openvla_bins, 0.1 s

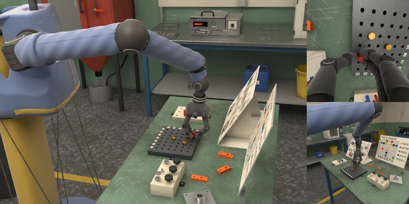R 199 154 1784, -5 89 45, -95 -19 27, 6, tips 0 -15 176, 15 13 178, -15 14 178. Base. Camera 945, -6 -91 -42

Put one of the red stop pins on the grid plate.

128 128 128 128 128 128 28 128 128 128 128 129 128 128 130 128 128 128 128
